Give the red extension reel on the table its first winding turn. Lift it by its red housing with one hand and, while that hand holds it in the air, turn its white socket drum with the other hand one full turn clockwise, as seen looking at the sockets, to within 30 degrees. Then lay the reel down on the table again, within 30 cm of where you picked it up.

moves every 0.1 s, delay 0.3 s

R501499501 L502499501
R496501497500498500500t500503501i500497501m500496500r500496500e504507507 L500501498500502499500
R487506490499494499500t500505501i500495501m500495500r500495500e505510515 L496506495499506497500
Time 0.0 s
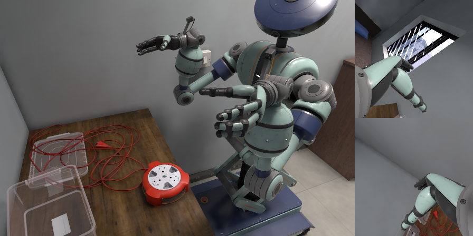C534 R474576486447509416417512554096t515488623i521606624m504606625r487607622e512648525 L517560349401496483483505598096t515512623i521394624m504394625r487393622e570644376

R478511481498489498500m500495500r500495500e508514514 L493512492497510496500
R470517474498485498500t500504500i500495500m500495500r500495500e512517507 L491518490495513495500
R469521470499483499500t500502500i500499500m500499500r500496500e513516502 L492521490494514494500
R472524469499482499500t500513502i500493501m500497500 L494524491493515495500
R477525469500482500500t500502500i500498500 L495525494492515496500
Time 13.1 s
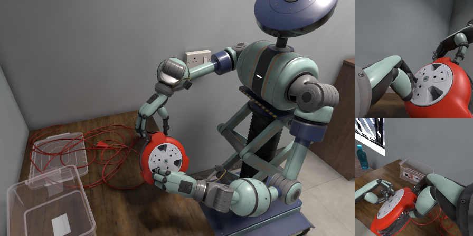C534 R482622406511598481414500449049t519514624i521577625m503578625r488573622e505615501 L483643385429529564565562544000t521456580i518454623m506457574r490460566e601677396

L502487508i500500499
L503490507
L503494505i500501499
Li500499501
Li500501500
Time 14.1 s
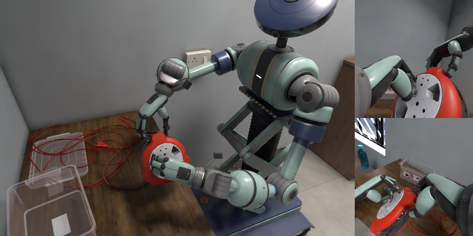C534 R482622406512597481414500449049t518513624i521577625m503578625r488573622e505615501 L483635389429529564565562544000t521456580i517453624m506457574r490460566e599676396

Li500503499
Li500502500
Li501504499
L502497503
L504495506i500502498
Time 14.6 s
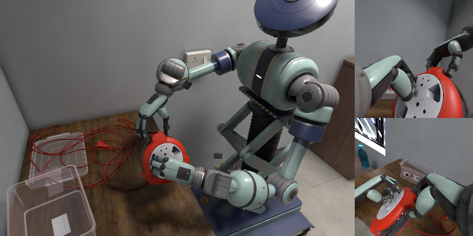C534 R482623406512597481414500449049t518513624i521576625m503578625r488573622e505615501 L483635389429529564565562544000t521456580i518455624m506457574r490460566e599676396

L507493509
L510491511i500502498
L512492511
L514494511
L515496510i500501499
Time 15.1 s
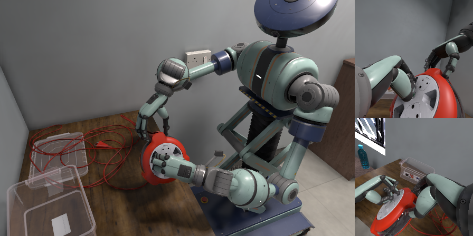C534 R482623406512598481414500449049t518513624i521576625m503578625r488573622e505615501 L484633392429529564565562544000t521456580i518455623m506457574r490460566e601677397

L515498508i500500499
L516501507
L516503506i500499500
L516506504i500498500
L515507503
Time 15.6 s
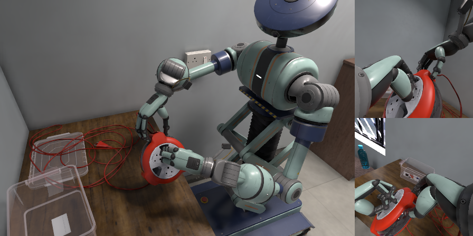C534 R482623406512598481414500449049t518513624i521576625m503578625r488573622e505615501 L491632396429529564565562544000t521456580i518456623m506457574r490460566e607680399

L514509501i499497501
L512511499i499497501e506502503
L509510498i499496501e503501503
L507508498i499496501e500500501
L505505499i499496501
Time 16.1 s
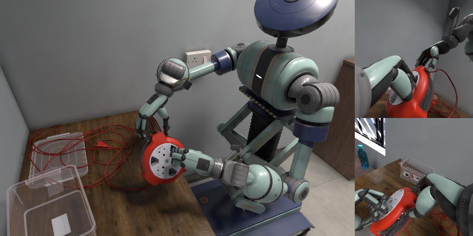C534 R482623406512598481414500449049t518513624i521576625m503578625r488573622e505616501 L499636398429529564565562544000t521456580i518454624m506457574r490460566e615682401

Li499495501
hold
hold
hold
hold
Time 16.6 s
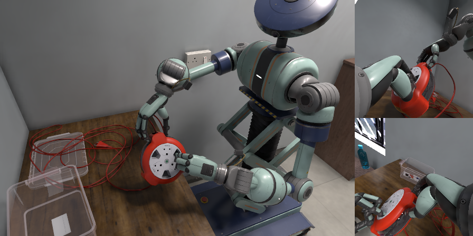C534 R482623406511598481414500449049t518513624i521576625m503578625r488573622e505616501 L501639397429529564565562544000t521456580i517452625m506457574r490460566e617682402

L502503499i499495501
L503507498
L503511495
L502513493
L499513491
L497512490
L494510490
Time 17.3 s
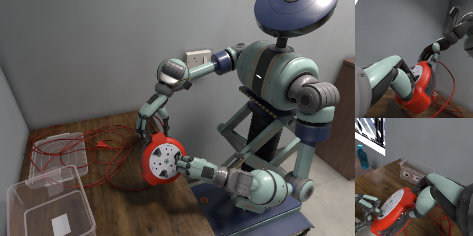C534 R482623406511598481414500449049t518513624i521576625m503578625r488573622e505616501 L502643395429529564565562544000t521456580i517451625m506457574r490460566e619682403

L492509490i499496501
L490507490
L489504491
L487501492i499496501
L486499493
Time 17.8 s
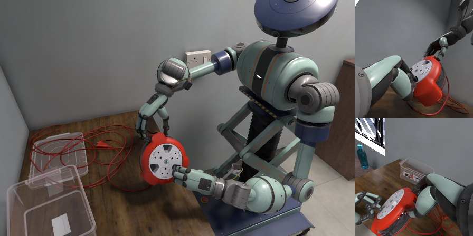C534 R482623406511598481414500449049t518513624i521577625m503578625r488573622e505615501 L499649390429529564565562544000t521456580i517452625m506457574r490460566e617682402

L486496494
L487494495
L489493497
L492493499
hold
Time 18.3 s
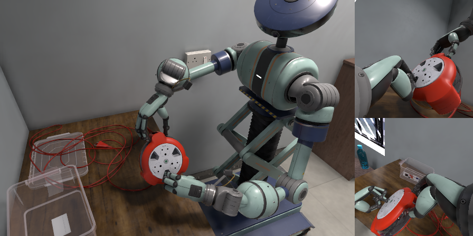C534 R482622406511598481414500449049t519513624i521577625m503578625r488573622e505615501 L490650385429529564565562544000t521456580i517452624m506457574r490460566e608679398

hold
L501498501
hold
Li499494502
hold
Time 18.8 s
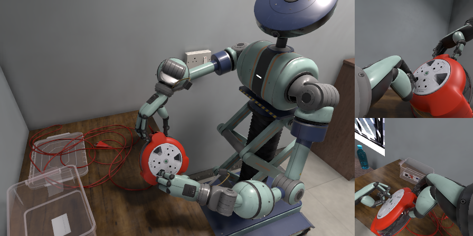C534 R482622406511598481414500449049t519513624i521577625m503578625r488573622e505615501 L487648384429529564565562544000t521456580i517453624m506457574r490460566e606679397

L501498499
L504494494
R502499501499499499500 L509489486i499496501
R502502502496499498500 L513483478i499497501
R501507503493500496500e499513509 L516479472i500499500
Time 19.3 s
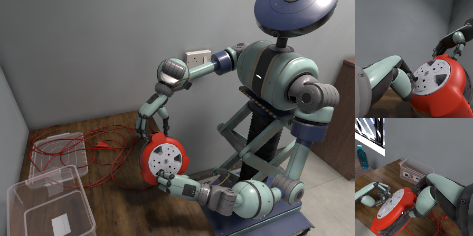C534 R482622406511598481414500449049t519513624i521577625m503578625r488573622e505615501 L487648384429529564565562544000t521456580i517451625m506457574r490460566e606678397

R498518504489500494500e499523516 L518476470i500503499
R497528506486500493500e503537520 L518476470
R496537508485500491500e507545524 L517475470
R496539508485500491500 L517475471i500502500
R495537508485500492500 L515477474
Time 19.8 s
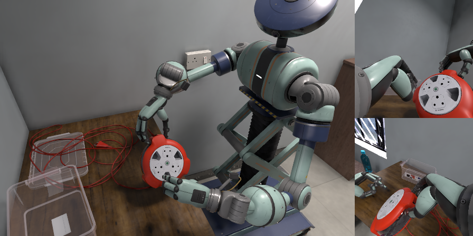C534 R482629406517593469414499448049t519513624i521576625m503578625r488573622e505627508 L495638370429529564565562544000t521456580i517450625m506457574r490460566e608673386

R495533509484500492500 L514479478
R495528509484500492500 L512481482
R495525509485500492500 L509486487
R496523508485499492500 L505493493
R496524507485499492500
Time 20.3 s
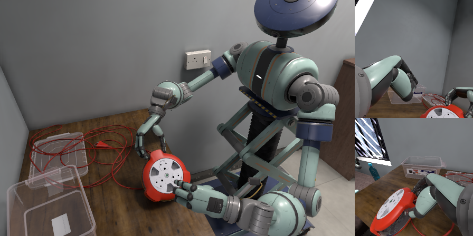C534 R479647409530579447414497448049t518513624i521577625m503578625r488573622e510645520 L501626357429529564565562544000t521456580i517453624m506457574r490460566e609668377

R496524506485500492500r500501500
R497524506486500492500r499501499 L501499501
R498522505488500493500
R500519503490500495500t502541488r499499498
R501513501493500497500t504541488
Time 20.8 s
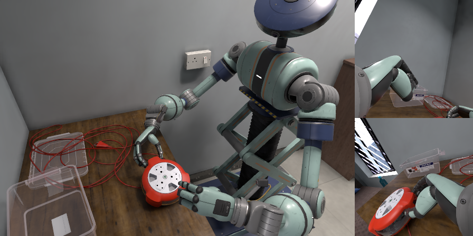C534 R477659412541555427415495448049t518514624i521577625m503578625r488573622e520659528 L503623353429529564565562544000t521456580i517454624m506457574r490460566e610666374

R501507501495500498500r500499500
hold
R503502499
hold
hold
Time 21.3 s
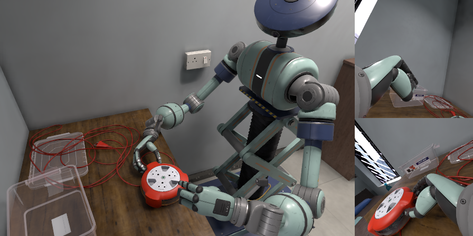C534 R476667414546537419415494448049t518514624i521577625m504579626r487573621e526665529 L504623353429529564565562544000t521456580i517454624m506457574r490460566e610666374

R504495497506500499500 L503501498499500500500
R505488495511500499500 L505502496499501500500
R506481491514501503500r501501501 L507504494499502500500
R508474487514501507500e479475485 L508505494499502500500
R510471483514501508500 L508507495498502500500
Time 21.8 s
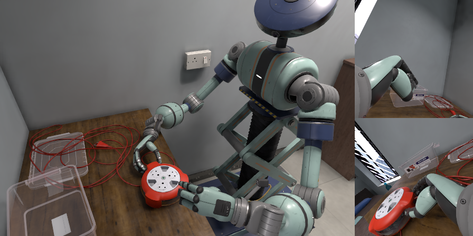C534 R476666413547542422415499448049t517514624i521577625m504579626r487573621e524663529 L504623352429529565565562543000t521456580i517454624m506457574r490460566e610666374

R511473480514502508500 L507508496
R513475476514502508500t504541488r500500501 L507509497499502501500
R514475473514502508500 L506510498499502501500
R515475472514502508500 L504510500498502500500
R515472472514502508500 L503511501
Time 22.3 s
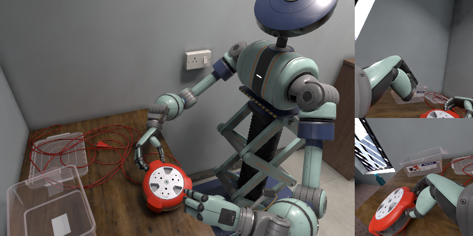C534 R480654403536567436413500451049t517514624i521577625m504579626r487573621e515651519 L507628349432531566566564539000t521456580i517454624m506457574r490460566e611666374

R515467473514501508500e492453458 L503510503499501500500
R515462474514501507500e489438463 L502510505
R512458477513502507500e492429466 L501509505
R510458481513502507500e501429466 L500509506499501501500
R509464486512501506500e509440468 L499509507
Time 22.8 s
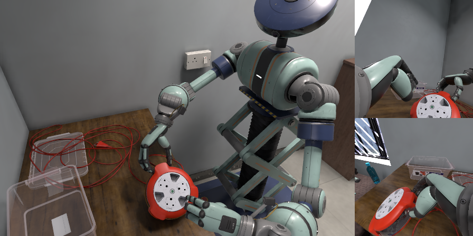C534 R486641390524585454411500454049t518515624i521578625m503579626r487573622e511635502 L508634350433532567567564536000t521456580i517454624m506457574r490460566e612667376

R507472490511500506500e513453474 L499509507
R504480495508500505500e513467479 L499507507
R503487498506500504500e512481483 L499507507
R502493500503500502500e508491489 L499504505
L499503504
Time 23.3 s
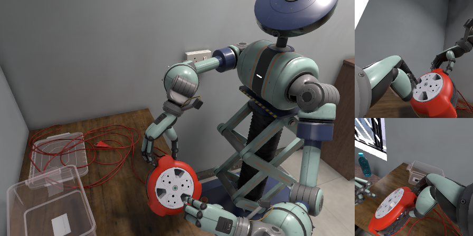C534 R489624381511597477410500457049t518515624i521578625m503579626r487573622e513597485 L507640353433532567567565535000t521456580i517454624m506457574r490460566e612670379

hold
R502498502 L501499502
L502499501
hold
hold
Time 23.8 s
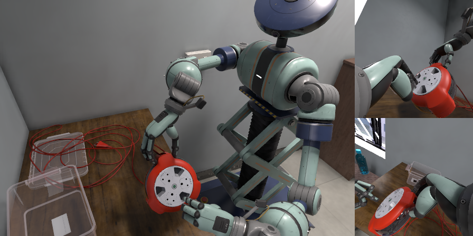C534 R489622381510597480410500457049t518515624i521578625m503579626r487573622e514595483 L507642355433532567567565535000t521456580i517454624m506457574r490460566e612671381

hold
hold
R502498502
hold
R502498502
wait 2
L503503506499501498500
L505507512499502496500
L502509514
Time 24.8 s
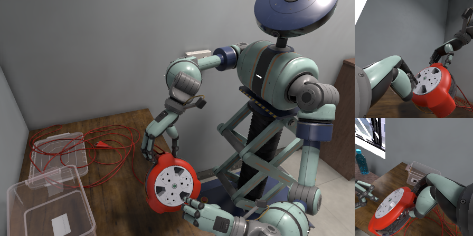C534 R489623381510597480410500457049t518515624i521578625m503579626r487573622e514595484 L507642355433532567567565535000t521456580i517454624m506457574r490460566e612671381

L498509514
L496508512
L497505509
L496504503
L494503497
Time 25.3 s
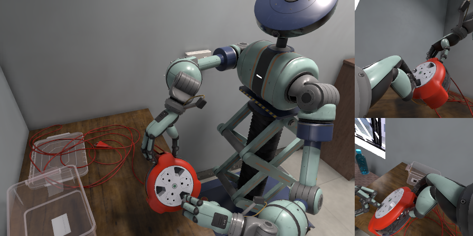C534 R489623381510597480410500457049t518515624i521578625m503579626r487573622e514595484 L507646360436535568570563533000t521456580i517454624m506457574r490460566e614673384

L491502494
L487500493i500498501
L485498494
L485496495i499497501
L488495497
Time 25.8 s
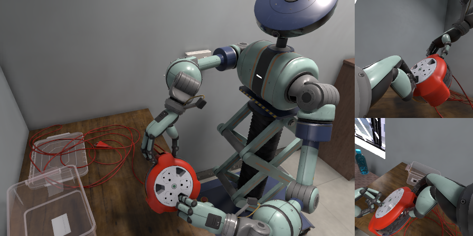C534 R489623381509597480410500457049t519515624i521578625m503579626r487573622e514595484 L503649360436535568570563533000t521456580i517454624m506457574r490460566e611673384

L491495499i499497501
L496496500i499497501
hold
hold
Li499497501
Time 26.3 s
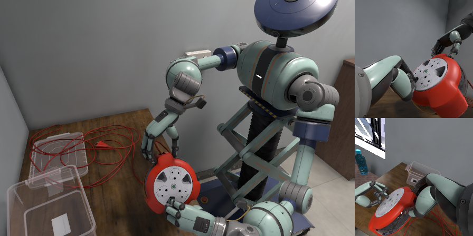C534 R489622381509597480410500457049t519515624i521578625m503579626r487573622e514595484 L495647358436535568570563533000t521456580i517453624m506457574r490460566e603669381

L502498500
L504494494
R502499502499500499500 L507488487i499497501
R502502502496500498500 L510481478
R501507502493500497500e494510507 L513477472i500499500
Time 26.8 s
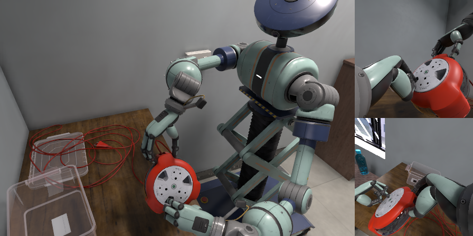C534 R489622381509597480410500457049t519515624i521578625m503579626r487573622e514595484 L495646356436535568570563533000t521456580i517452625m506457574r490460566e603669380

R500517502489500495500e488513515 L514475469i500502499
R501527501485500494500e485516520 L515475469500500499500
R501534500484500494500e487519522 L515472470i500502499
R500540501484500493500e490530519 L514475471i500503499
R500536502483500493500r501501500 L513474472
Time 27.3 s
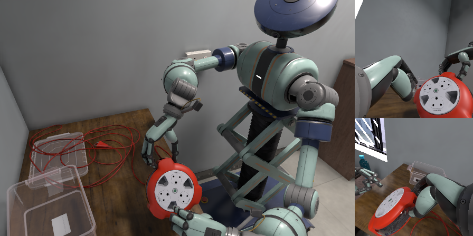C534 R489630381516592465410499457049t519515624i521578625m503579626r487573622e508599492 L501634341436535568570563533000t521456580i517452624m506457574r490460566e603660370

R499535505484500493500 L512480477i500502500
R498528508484500493500 L510482482i500500501
R497522510484499493500 L508487487i500498501
R497522511483499493500 L505492493
R497523511483500493500r501500501e507536517
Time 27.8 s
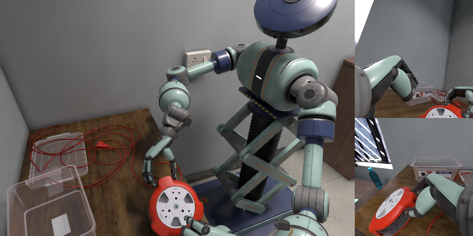C534 R489649380525577442410497457049t519515624i521578626m504580626r487573621e504614501 L507624328437536569571563533000t521456580i518454624m506457574r490460566e602652362

R498524510484500493500
R499524508484499493500
R501523507486499494500r500499500 L502500501500499500500
R502517505489500495500
R502512503492500497500
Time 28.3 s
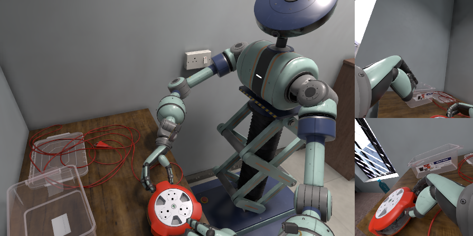C534 R487662385536550421410495456049t519515624i521578626m504580626r488573622e508638515 L508621325437536569571563533000t521456580i518452625m506457574r490460566e602648360

R503507501494500498500
R504503501
Rr500499501
hold
hold
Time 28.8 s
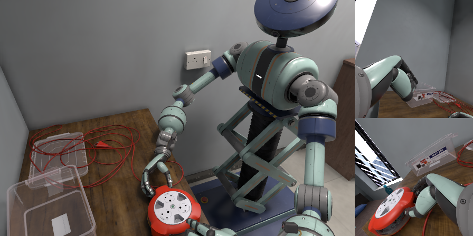C534 R486668386538537415410494457049t519515624i521578626m503580626r487573621e512647517 L508621325436536568571563533000t521456580i518452625m506457574r490460566e602648360

Rr501500500
hold
R504498500
R504498499
Rr501500500
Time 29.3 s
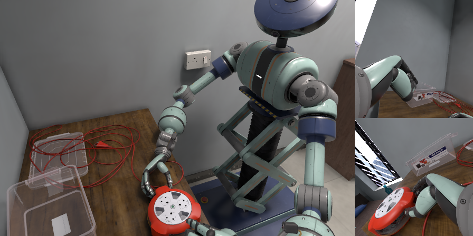C534 R486668386538538415410494457049t519515624i521578626m503580626r487573622e512647517 L508621325436536568570563533000t521456580i518452625m506457574r490460566e602648360

hold
R504499501
hold
R504496501502500499500 L502500504
R504490500507500498500 L503502508500500501500
R505483498511500499500r499499500 L504504512
R506476497513500503500r499499501e482459487 L504506515500500501500
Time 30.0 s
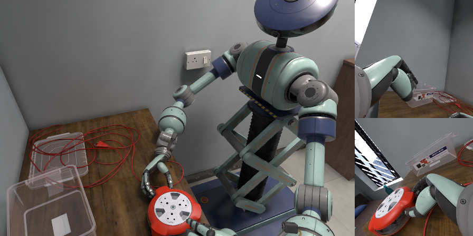C534 R486668385538538416410494457049t519515624i521578626m504580626r488574621e512646516 L508621325436536568570563533000t521456580i518452625m506457574r490460566e602648360

R507474495514499506500r499498501e484456483 L504507517
R506474494515499507500 L503507518501500501500
R507475492515500507500 L503508518
R508476491515500507500r501498501 L503508518500500501500
R508476492514499506500 L503508518
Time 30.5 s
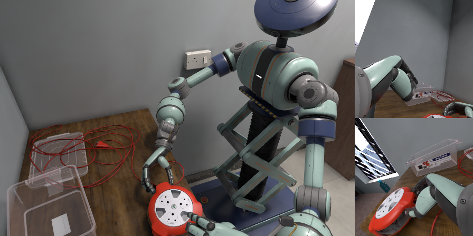C534 R487659384535557426410500457049t518515624i521578626m503580626r487573622e504628512 L509625332435535568570563534000t521456580i518452625m506457574r490460566e606656365

R507474494514499506500 L502509517500500501500
R506470496514500507500 L501510517
R505465498514500507500 L500510516501500501500
R504460500514500507500e511463476 L500510516e493504505
R503457502514500507500e513463477 L500510516500500501500e497507510
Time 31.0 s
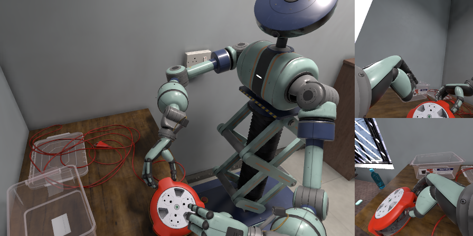C534 R489647380526580446410500457049t518515624i521578626m503580626r487573622e504608499 L509630341435534568569564534000t521456580i518452625m506457574r490460566e609663371

R503462502513500506500e516469477 L500510516
R503469502512499506500 L498512515
R503478502510499505500 L497511513
R502485501507500504500 L498510512500500501500
R502491501504500502500 L498509511
